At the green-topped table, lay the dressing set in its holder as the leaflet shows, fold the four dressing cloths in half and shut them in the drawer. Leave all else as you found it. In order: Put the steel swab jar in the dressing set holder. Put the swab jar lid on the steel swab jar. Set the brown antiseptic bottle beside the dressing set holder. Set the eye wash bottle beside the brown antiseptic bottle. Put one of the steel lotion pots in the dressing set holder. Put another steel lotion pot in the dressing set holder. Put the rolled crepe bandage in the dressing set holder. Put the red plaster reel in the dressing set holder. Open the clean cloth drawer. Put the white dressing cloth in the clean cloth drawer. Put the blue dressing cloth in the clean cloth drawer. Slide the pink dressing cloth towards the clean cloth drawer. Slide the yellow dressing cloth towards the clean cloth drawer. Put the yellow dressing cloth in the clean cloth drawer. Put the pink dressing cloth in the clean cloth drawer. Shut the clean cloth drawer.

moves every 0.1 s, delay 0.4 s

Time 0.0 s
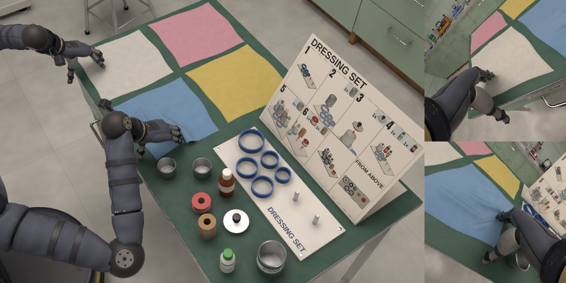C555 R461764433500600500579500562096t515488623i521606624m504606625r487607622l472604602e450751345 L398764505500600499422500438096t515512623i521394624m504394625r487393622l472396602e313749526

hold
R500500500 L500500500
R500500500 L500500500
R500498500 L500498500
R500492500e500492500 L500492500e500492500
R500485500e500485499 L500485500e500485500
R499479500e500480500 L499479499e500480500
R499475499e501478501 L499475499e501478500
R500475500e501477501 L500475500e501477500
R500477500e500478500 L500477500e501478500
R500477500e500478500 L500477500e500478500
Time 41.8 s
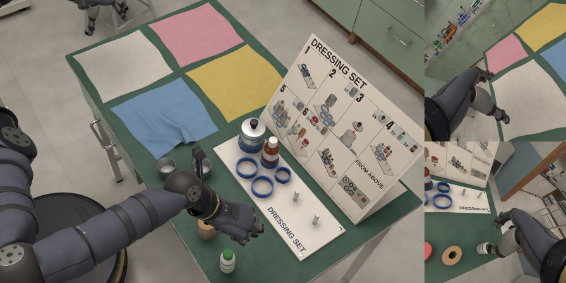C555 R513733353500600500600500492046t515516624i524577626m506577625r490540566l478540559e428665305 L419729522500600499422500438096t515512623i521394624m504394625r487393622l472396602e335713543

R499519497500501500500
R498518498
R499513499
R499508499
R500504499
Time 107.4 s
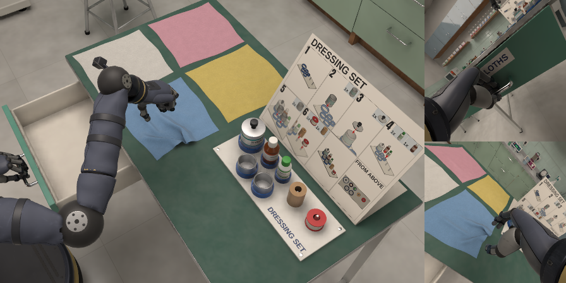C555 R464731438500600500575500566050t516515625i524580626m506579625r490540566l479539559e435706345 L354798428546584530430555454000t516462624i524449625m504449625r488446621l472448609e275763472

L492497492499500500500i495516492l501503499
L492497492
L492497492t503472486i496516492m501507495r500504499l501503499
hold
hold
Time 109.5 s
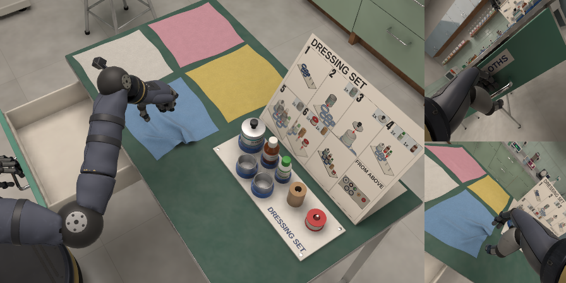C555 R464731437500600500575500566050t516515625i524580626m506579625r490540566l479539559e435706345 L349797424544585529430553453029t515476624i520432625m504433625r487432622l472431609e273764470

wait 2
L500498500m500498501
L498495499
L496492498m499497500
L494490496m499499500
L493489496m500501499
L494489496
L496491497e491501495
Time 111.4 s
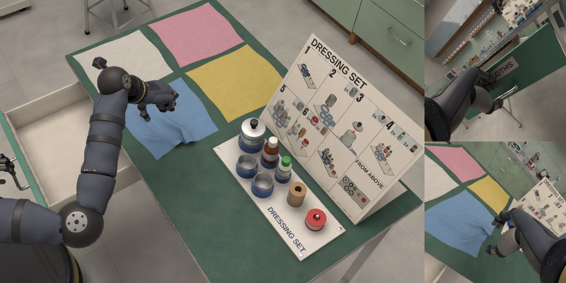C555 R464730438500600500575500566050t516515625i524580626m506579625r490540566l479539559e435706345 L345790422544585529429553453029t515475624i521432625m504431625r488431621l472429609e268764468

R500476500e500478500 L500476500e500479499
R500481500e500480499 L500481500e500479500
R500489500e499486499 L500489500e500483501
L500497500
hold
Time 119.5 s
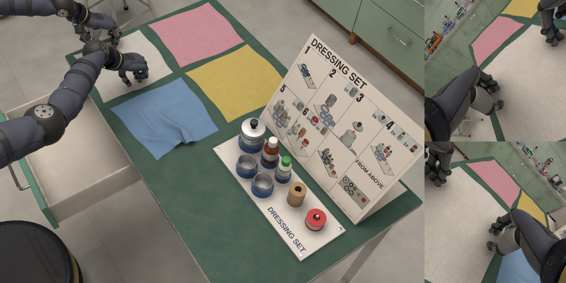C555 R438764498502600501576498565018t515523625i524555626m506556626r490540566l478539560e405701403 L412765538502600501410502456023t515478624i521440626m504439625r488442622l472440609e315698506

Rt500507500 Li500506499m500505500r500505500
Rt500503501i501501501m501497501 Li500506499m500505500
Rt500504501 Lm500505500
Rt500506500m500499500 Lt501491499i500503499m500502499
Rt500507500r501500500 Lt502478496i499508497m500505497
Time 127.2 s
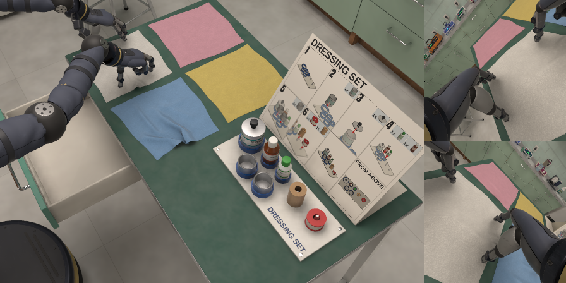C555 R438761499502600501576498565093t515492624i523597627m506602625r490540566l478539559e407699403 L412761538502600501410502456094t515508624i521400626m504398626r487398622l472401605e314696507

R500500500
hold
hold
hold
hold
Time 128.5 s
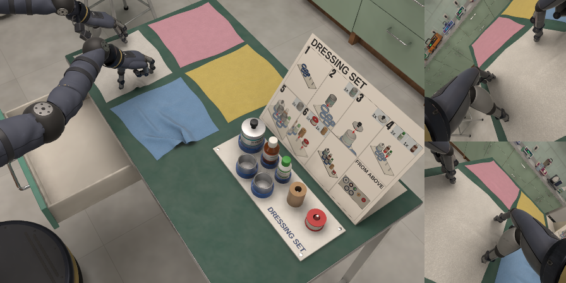C555 R438763499502600501576498565093t515492624i523597627m506602625r490540566l478539559e405700404 L412764538502600500410502456094t515508624i521400626m504398626r487398622l472401605e315697506

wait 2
Rt501500500
Rt501505501i501503499m500496500 Lt500496500i500500499m500503499r500503500l500508504
Rt500512501i501495499m500488500 Lt500488500i500508499m500511499r500511500
Rt500512500 Lt500488500m500511500
Rm500495500 Lt500495500m500506500r500504500
Rt500502500i500501499m500497500 Lt500496500i500501499m500504500r500503500
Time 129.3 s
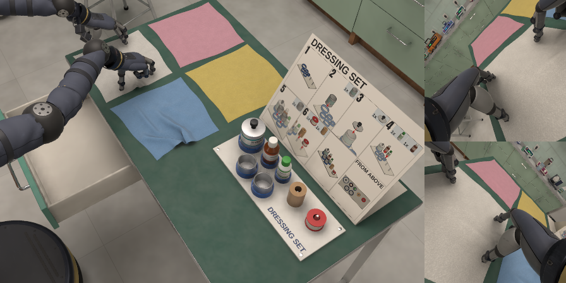C555 R438765499502600501576498565092t515492624i523597627m506602625r490540566l478539559e404701404 L412765538502600501410502456094t515508624i521400626m504398626r487398622l472401605e315698506

Rt500503500i500498499 Lt500496500m500501500r500506500l500503501
Lt500493500i500501500m500502500
Rt500501500i500501500 Li500502500l500503501
Rt500506500i500499500m500497499r500500499l501501499 Lt500495500i500503500m500502500r500503500l500502500
Rt500502500m501500500r500501500l501500500 Ll500503500
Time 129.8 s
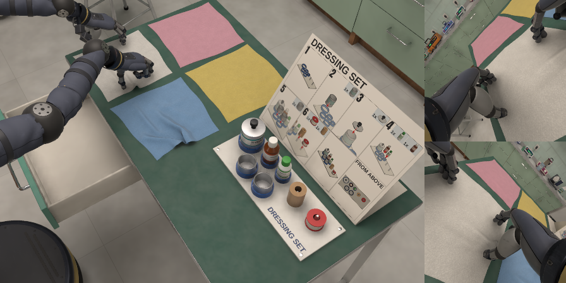C555 R438765499501600501576498565075t515501624i524593626m506591626r490540566l478539559e404701404 L412765538502600501410502456074t515498624i521408625m504410625r487408622l472409609e315698506

Rt500503500m500501500r500501500 Lm500502500r500503500
Rr500500501 Li500501500m500502500l500502500
Lr500502500
hold
R501501500499500502500t500503500 L500501500499500502500m500501500r500502500l500501500
R501502501498500503500r500500499 L501501500499500503500
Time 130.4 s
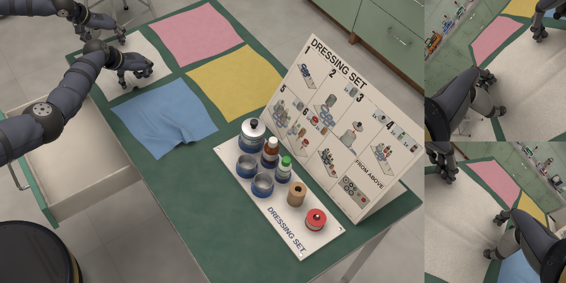C555 R438765499502600501576498565071t515503624i524590625m506589625r490541566l479539559e404701404 L412765538502600501410502456066t515493624i521411625m504412625r488416622l472414609e315698506

L501501500i500501500l500501500
Rt500499500 Lm500501500l500501500
Lt500505500i500499500m500497500r500492500l501495500
Lm500496500
Rm501501501 Lt500504500
Rt500505500i500495500m501496500 Lt500494500i500505500m500503501r500505499l500503500
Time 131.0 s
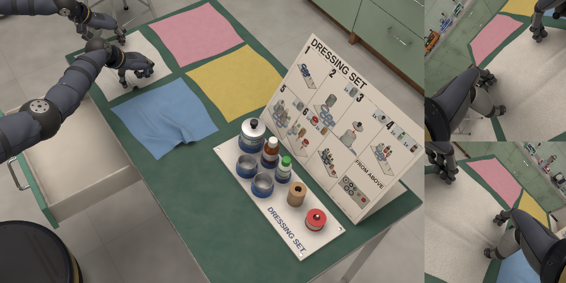C555 R438765499499600500576501565069t515506624i524590625m506589625r490540566l479539559e403700406 L412765538499600500410499455063t515491624i521412625m504414625r488418622l472416610e317698505

Rt500512500i500488500m500489500 Lt500487500i500512500m500511501r500511500l499510500
Rt500505500i500498500m500498500r500500499l500500499 Lt500495500i500503500m500501500r500506500l499503500
Rt500502500i500498500m500497500r499500500l500501500 Lt500498500i500502500m500503500r500502500l499496499
Rt500503500i500496500m500501500 Lt500497500i500504500m500505500r500504500l500500499
Ri500495500r500500501l500500501 Lt500496500i500505500m500505500l500502499
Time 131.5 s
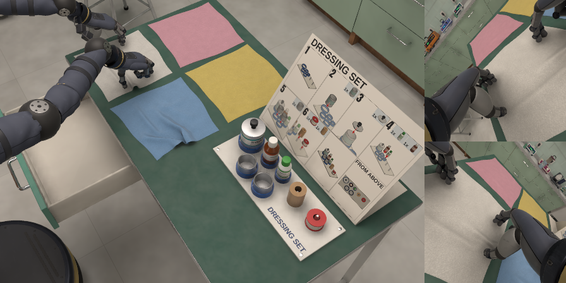C555 R439765499500600500576500565069t515505624i524589625m506588625r490540566l479539559e403700406 L412765538499600500410499455068t515495624i521412625m504412625r488412622l474412610e316698505

Rt500504500i500495500 Li500505500r500504500l500502499
Ri500498500m500497500r501500499 Lt500498500m501505500l499502499
Rt500503500m500496500r500500497l500500498 L499502500m501505500l500503500
Ri499498500l501500497
Ri499497500r500500497 Lm500505500
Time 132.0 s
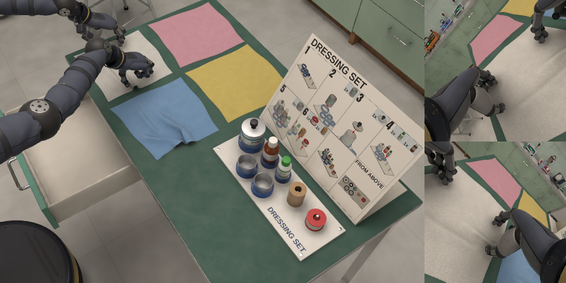C555 R439765499500600500576500565055t515514624i524581625m506586625r489540566l479539559e403700406 L413765538500600500410500456051t515485624i521422625m503416626r488422622l473418610e316698505

Rt500502500m500497500r500501497l501501498 Lm500502500r500501500l500501500
Ri500496500m500497500l500501498 Lt500496500i500502500r500503500l500504500
Rt500502500m500497500
Rm500497500 Li500502500
Rt500502500m500497500 Lt500497500i500502500m500503500r500502500l500502500
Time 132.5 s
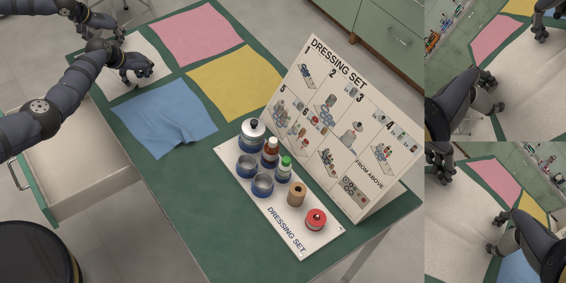C555 R439765499499600500576500565050t515517624i524580626m506584625r490540563l479539557e403700406 L413765538500600500410500456047t515483624i521423625m504418626r488423622l473421609e316698505

Ri500496500m500497500 Li500502500r500502500
Rt500502500m500497500 Lt500499500r500502500l500502500
Rm500497500 Lm500504500r500502500
Rt500502500i500496500m500497500 Li500501500l500502500
Lt500501500
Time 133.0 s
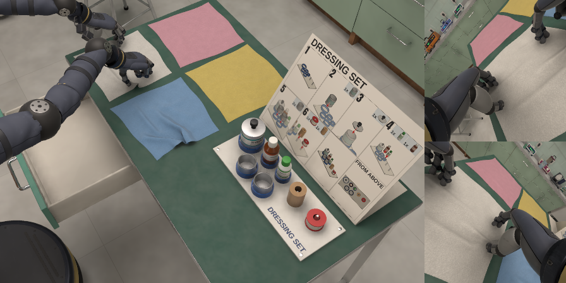C555 R439765499499600500576500565047t515519624i524579626m506583625r490541561l479540555e403700406 L413765538500600500410500456042t515479624i521426625m504418625r488427622l473425609e316698505

Lr500501500
Rr500500501l500500501
hold
Rt500499500r500500502l500499502
R498503499500500499500 L499503500500500499500
R498504499501500499500r500500502 L499504500
hold
R499504499500500500500m500499500l501500501 L499504500500500500500
Ri500498499
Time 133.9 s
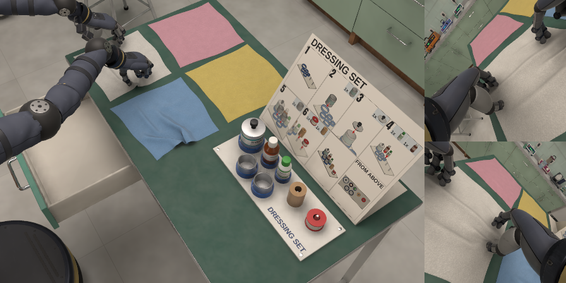C555 R439765499500600500576500565043t515520625i524578626m506579625r490541563l478540557e403700406 L413765538500600500410500456041t515479624i521427625m504419626r488430622l473428609e316698505

Rr500500501
R500504500t500498500
hold
Rt500501500i500499500m500499500 Lt500499500i500501500m500503500
Rt501505499i499497500m500496499r500500499l500500499 Lt500494499i500504499m500504499
Rt501509499i499495500m500495499r500500497l500500497 Lt501490498i500506499m500505499l500501500
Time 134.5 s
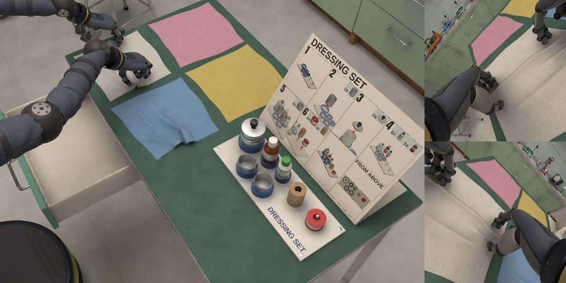C555 R438765499501600501576499565039t515522624i524574625m506578625r490541564l479539558e404700405 L412765538501600501410501456040t515478624i521427625m504421626r488430622l473428609e315698505

Rm500495499 Lr500501500
Rt501509499i500496500m500496500r500500497 Lt501491499i500503500m500503500
Rt501508499i500497500m500497500r500500497l501501498 Lt500494499i500503500m500503500r500502500l500502500
Rt501509499i500497500m500497500l501501498 Lt500496500i500503500m500503500r500503500l500503500
Rt501509498i500497499m500497499r500500497l501501498 Lt500496500i500503500m500504500r500503500l500503500
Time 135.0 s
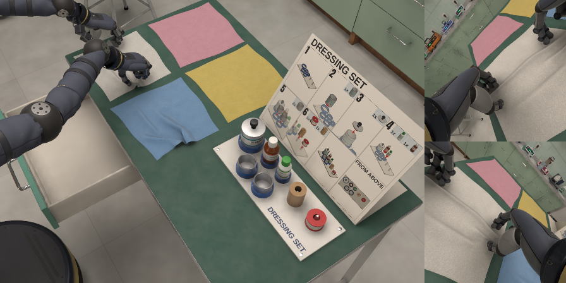C555 R438765499500600501576499565033t515524624i523570625m506574624r490541563l479539557e404700405 L412765538501600500410501456032t515475624i521431625m504424625r488430622l473428609e315698505

Rt501509498i500496499l500500498 Lt500497500i500504500r500503500l500503500
Rm500497500r500501497l500500498 Lt499506502i500499501m500500501r500501500l500501500
Ri500497500l500501498 Lt499504502i500502501m500504501r500503500l500503500
Rt500503500l500501499 Lm500504500r500502500
Rt500503500i500497500m500498500r499501499 Lm500505500
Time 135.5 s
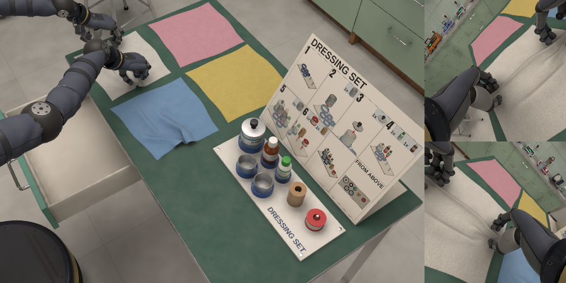C555 R438765499500600501576499565023t515530623i523566625m506569624r490541559l479540553e404700405 L412765538502600501410502456020t516466623i521434625m504428625r488433622l473431609e315698505

Rt500503500i500496500l500501499 Lm500506500
Rt500503500m500498500r499501499 Lt500499500i500503500m500501500r500503500l500502500
Rt500503499i499495499m500498499r500501499 Lt500495499i500505499r500504500l500504500
Rm500497500 Lt500493498i500507498m500500499r500504500l500504500
Rt500503500i499495499 Lt500495499i500505499r500503500
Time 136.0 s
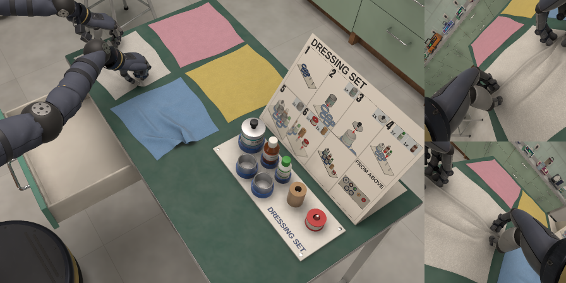C555 R438765499501600502576498565014t516536622i523564625m506566624r490542557l479541551e404701405 L412765538502600501410502456020t515468624i521435626m504433625r488436622l473434609e315698506

Rt500502500 Lt500499500
Ri500495499 L499503499t500507501i500499500m500503500r500496500l500496500
Rm500499500 Li500498500
Rt500506498i500493498m500497499r500500501l500500501 Lt500498501i500501500m500504501r500505500l500505500
Rt501515494i499489497m500492497 Lt500498500i500499500m500504500r500505500l500505500
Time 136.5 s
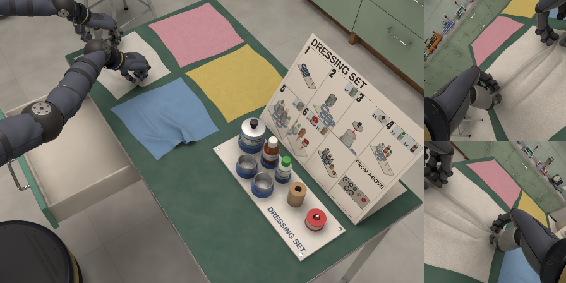C555 R438765499501600502576498565009t516539622i523563625m506563624r490543556l478542551e404701405 L413765538502600501410502456012t516463623i521438625m504434625r488441622l473438609e315698505

Rt502521490i498487495m499490495 Lt500497500m500504500r500506500l500505500
Rt502519491i498488496m499491496 Lt500495500m500505500r500506500l500505500
Rt502519491r500500499 Lt500497500m500505500l500505500
Rm500492497 Lt500496500m500505500r500506500l500505500
Rt502520491i497487496m500492497 Lt500494500m500506500r500506499l500506500
